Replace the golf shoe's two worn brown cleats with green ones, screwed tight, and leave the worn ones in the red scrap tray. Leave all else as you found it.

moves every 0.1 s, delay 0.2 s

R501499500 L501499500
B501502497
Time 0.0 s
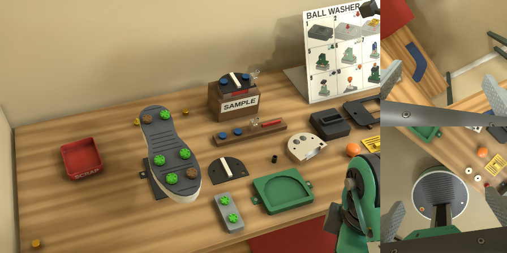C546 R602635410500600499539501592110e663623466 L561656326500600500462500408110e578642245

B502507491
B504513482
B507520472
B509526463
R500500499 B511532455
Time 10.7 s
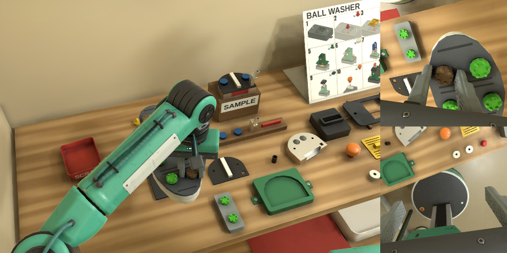C546 R617635424499600500599501513110e696623399 L501683390500600500402500518032e442657324

L501499499500554500500e500501502
L502499499500554500500
L502499499501554500500
L501499499500554500500
L500499499500554500500e500502502
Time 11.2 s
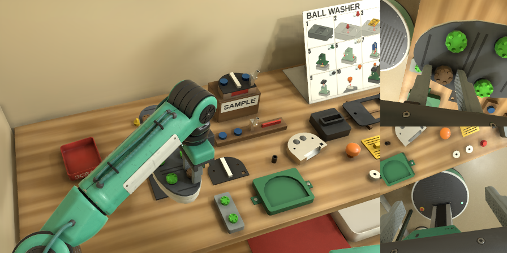C546 R617635423499600500599501513110e696622399 L501683390500600500464500593032e442659325

L501499499500554500500
L501499499501554500500
L501499499501554500500e500503502
L501499499500554500500
L501498499500554500500
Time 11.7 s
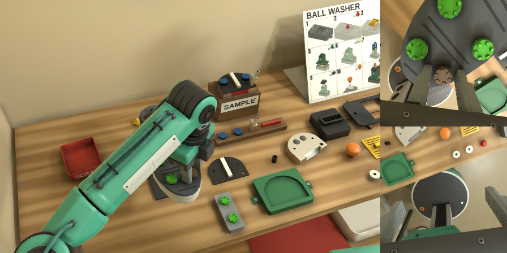C546 R617635423499600500599501513110e696623399 L501684390500600500561500579032e442661326

L501499500501554500500e500502502
L501499499501554500500
L501499499501554500500
L501499499500551500500e500501502
L501499499500533501500
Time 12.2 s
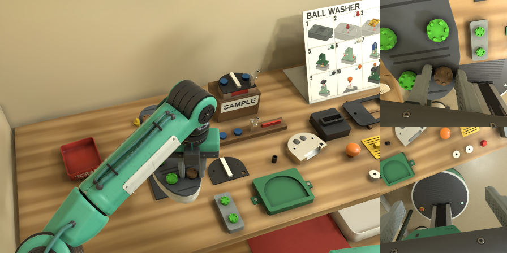C546 R617635423499600500599501513110e696623399 L501683390500600500599500490032e442662327

L502499499500513500468
L502499499500502500500
L501499499500494500500
L501499499500475500500
L501499499500456500500
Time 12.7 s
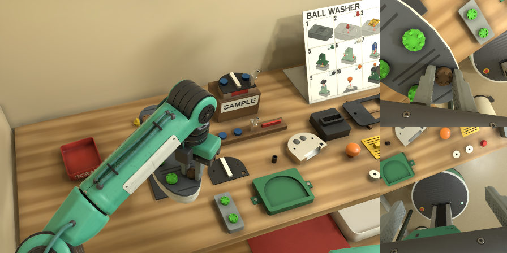C546 R617635424499600500599501513110e696623399 L501683390500600500588500453023e442663328

L501499499500447501500
L502499499500445501500e501495500
L502499499500445500500
L502499499500445500500
L502499499500445500500e501495499
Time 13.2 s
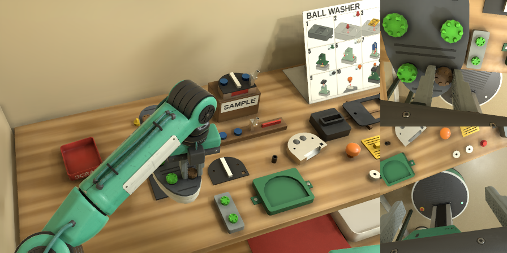C546 R617635424499600500599501513110e696623399 L501683390500600500593500536023e442662327

L502499499500445500500
L502499499500445500500
L503499499499445500500
L503499499499445500500e501494500
L503499500500445500500
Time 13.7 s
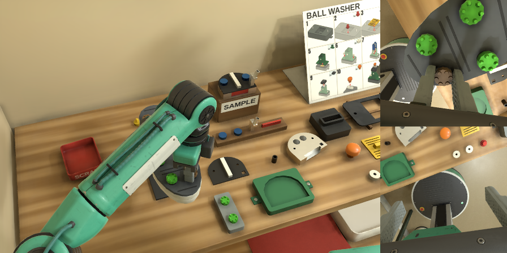C546 R617635423499600500599501513110e696623399 L501683390500600500517500599023e442660326

L503499500500445500500
L503499500500445499500
L503499500500445499500e501495499
L502499500500445499500
L502499500500445499500
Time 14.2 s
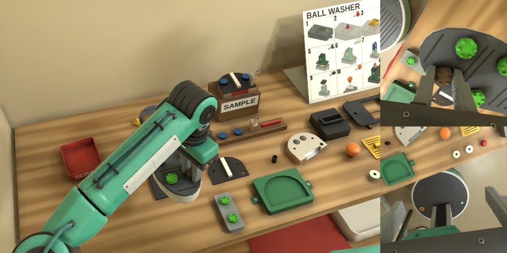C546 R617635423499600500599501513110e696623399 L501683390499600500424499565023e442659325

L502498501500444499500e501496499
L502498501500444500500
L502498501501445500500
L502498501501445499500e500497498
L501498501501445499500
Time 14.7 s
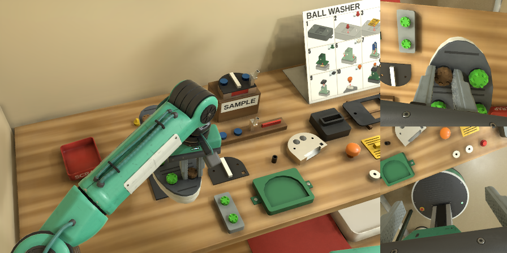C546 R617635423499600500599501513110e696623399 L501683390499600499406499467023e442656324

L501498501501445500500
L501498500501445500500e501495498
L501498500501445500500
L501498500501445500500
L501498500500445500500e501495498
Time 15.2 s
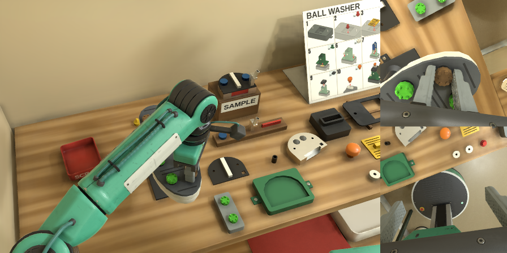C546 R617635424499600500599501513110e696623399 L501683390500600500480499402023e442655323

L501498500500448500500
L501498500501468500500
L501498499501489500500
hold
hold
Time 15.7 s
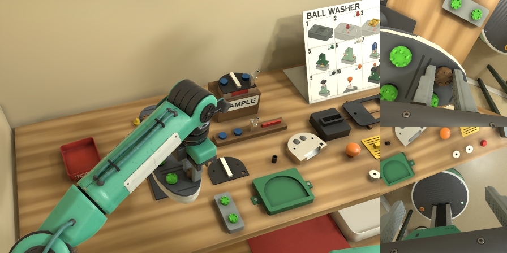C546 R617635423499600500599501513110e696623399 L501683390501600500557500418023e443653322

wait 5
L500498498500501500515
L500498498500505500509
L501498498500524501500
L501499499501544500500e501500503
L501499500501553500500
